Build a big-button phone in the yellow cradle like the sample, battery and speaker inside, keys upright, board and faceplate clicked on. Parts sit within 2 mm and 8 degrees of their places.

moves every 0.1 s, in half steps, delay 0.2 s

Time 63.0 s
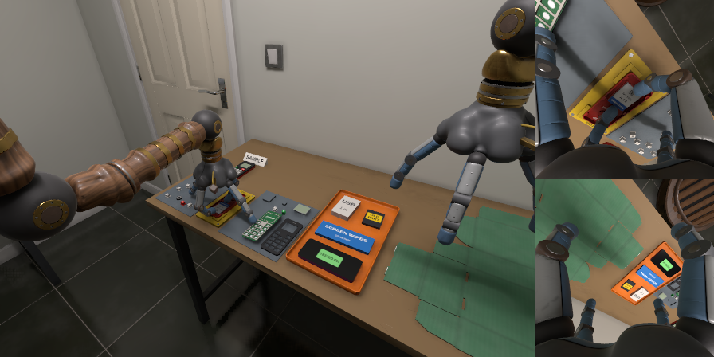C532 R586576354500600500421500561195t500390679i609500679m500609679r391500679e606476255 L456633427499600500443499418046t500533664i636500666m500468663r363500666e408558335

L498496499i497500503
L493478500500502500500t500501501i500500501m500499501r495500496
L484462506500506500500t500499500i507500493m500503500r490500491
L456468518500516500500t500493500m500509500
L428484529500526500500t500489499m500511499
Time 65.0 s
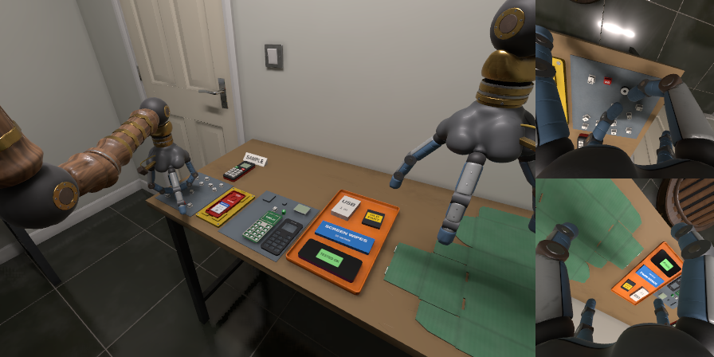C532 R586576354500600500421500561195t500390679i609500679m500609679r391500679e606476256 L416628445500600500410500457020t500521662i639500663m500481662r362500665e405558341

L498528499i503500497r498500498
L498534499i504500496m500499501r497500497
L498530499
L498520499i503500497
L498508499
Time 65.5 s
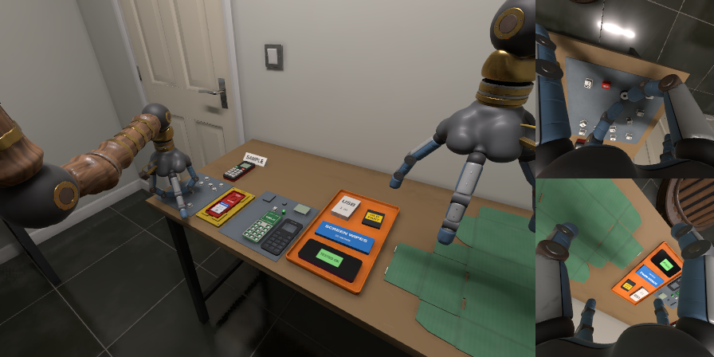C532 R586576354500600500421500561195t500390679i609500679m500609679r391500679e606476256 L416632445500600500410500457018t500520662i641500662m500482662r357500660e405558341

Li503500497
Lt500498500i506500495m500502500
Lt500496500m500505500
Lt500496500
Lt500496500m500505500
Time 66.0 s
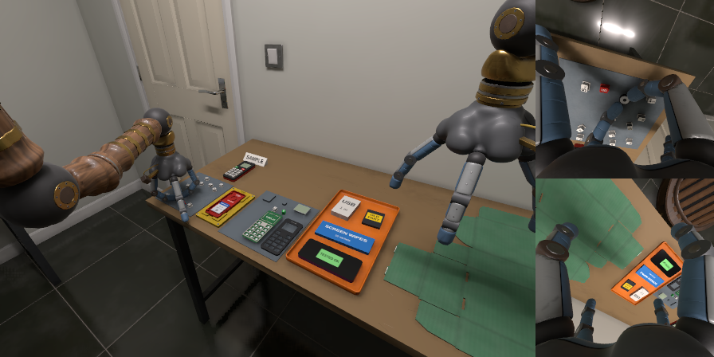C532 R586576354500600500421500561195t500390679i609500679m500609679r391500679e606476255 L416636445500600500410500457018t500519662i640500663m500482663r354500658e405558342

Lt500500499m500501499
Lt500500499i499500501r502500502
Lr503500503
hold
Li499500501r503500502
